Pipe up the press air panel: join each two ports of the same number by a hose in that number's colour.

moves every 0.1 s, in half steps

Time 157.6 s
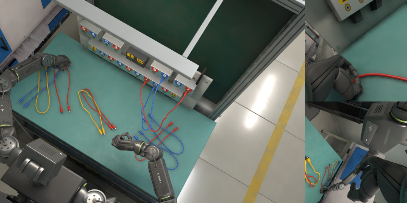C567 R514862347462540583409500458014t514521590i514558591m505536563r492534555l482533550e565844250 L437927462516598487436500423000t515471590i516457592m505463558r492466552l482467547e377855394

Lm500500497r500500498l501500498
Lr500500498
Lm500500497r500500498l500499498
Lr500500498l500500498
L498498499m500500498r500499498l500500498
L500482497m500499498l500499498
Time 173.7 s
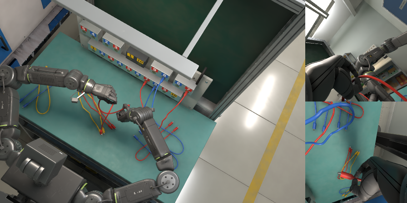C567 R518862382460542581481583447000t515531590i516544592m506538553r491535547l482535542e564830290 L508828373568568472435573521000t515470591i516457592m505462553r491464547l482465543e392832398

R576458577539476426500r500501500 L529520506
R575480597538478430500 L530522505
R572502607532480438500 L529520506
R566514608527484449500 L527518505e527512502
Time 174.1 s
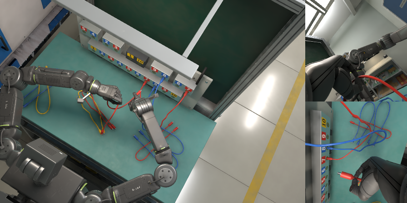C567 R531856398465540585524591467000t515531590i516544592m506538553r491536547l482535542e560826297 L514832374568568472435573521000t515470591i516457592m505462553r491464547l482465543e398835398

R558522601520490464500 L523514504e523508501
R550524589512494479500 L518512500e518504500
R543524576506498490500e468516562 L513510500
R537522562 L510506501
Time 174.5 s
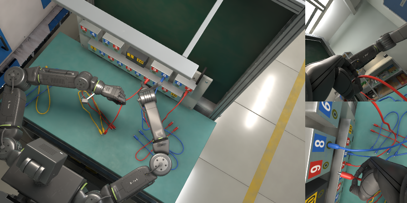C567 R541860414467538586540589476000t515531590i516544592m506538553r491536547l482535542e556829308 L517834375568568472435573521000t515470591i516457592m505462553r491464547l482465543e401835398

R523516541 L506502500
hold
hold
Rt502518489i504482487m500500499
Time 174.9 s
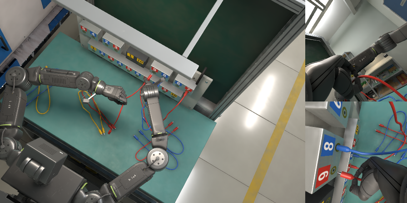C567 R544862419467538587541588477000t515531590i516544592m506538553r491536547l482535542e553830312 L518835375568568472435573521000t515470591i516457592m505462553r491464547l482465543e402835398

Rt501513493i503486491m500501498r500501499
Rt501511494i502489493m500501499
hold
Rt501511494m500500501
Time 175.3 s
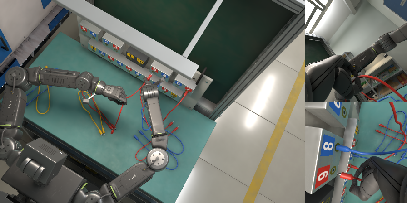C567 R544862419467538587540588477000t515530591i516544592m506538552r492537546l482535542e553830312 L518835375568568472435573521000t515470591i516457592m505462553r491464547l482465543e402835398

Rr500499500
hold
hold
hold
